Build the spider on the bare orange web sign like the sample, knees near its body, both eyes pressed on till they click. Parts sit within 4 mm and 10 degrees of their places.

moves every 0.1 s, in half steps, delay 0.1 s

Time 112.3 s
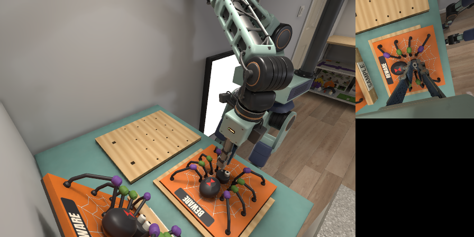C534 R531601346489598513575500566014e529497417

R500516500
R499518502
R499516502
R500514500
R500510500
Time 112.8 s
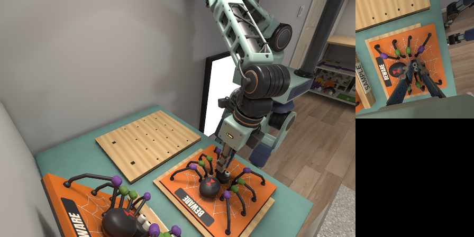C534 R531606347489598513575499566014e528499416

R500506500
R500504500
R500506500
R500508500
R500508500
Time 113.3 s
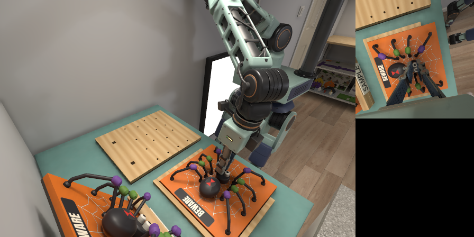C534 R531608347489598513575500566014e528500415

R500510500
R500512500
R500516500
R500520500
hold
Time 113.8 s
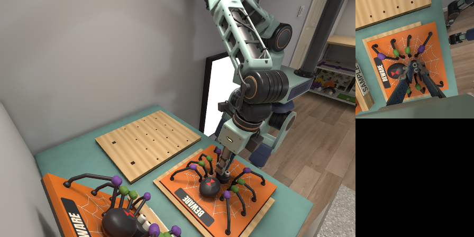C534 R531608347488598513575500566014e528501415

R500520500
hold
hold
R500524500
R500528500
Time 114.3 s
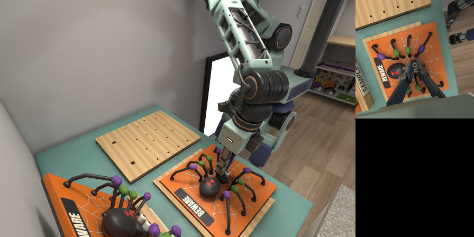C534 R531608347488598513575500566014e528501414

R500530500e492518497
R500532500e491522496
R500534500501498498500
hold
hold
R500516500
